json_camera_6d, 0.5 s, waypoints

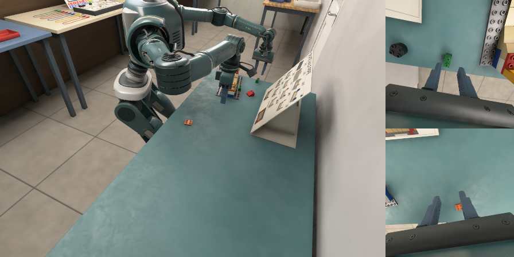R 126 -125 861, -5 74 67, -27 63 -73, 38. L 392 -335 1270, -6 75 66, -88 -35 32, 33. Base. Camera 632, 5 -75 -66
{"right": {"position": [0.126, -0.125, 0.861], "rotation": [0.963, 0.216, -0.163, -0.266, 0.634, -0.726], "gripper": 0.038}, "left": {"position": [0.392, -0.335, 1.270], "rotation": [-0.466, 0.561, -0.684, -0.883, -0.348, 0.316], "gripper": 0.033}, "base": [0.000, 0.000, 0.000]}

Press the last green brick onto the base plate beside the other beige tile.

{"right": {"position": [0.075, -0.049, 0.779], "rotation": [0.962, 0.218, -0.161, -0.265, 0.628, -0.731], "gripper": 0.038}, "left": {"position": [0.396, -0.319, 1.283], "rotation": [-0.473, 0.564, -0.677, -0.880, -0.346, 0.327], "gripper": 0.033}, "base": [0.000, 0.000, 0.000]}
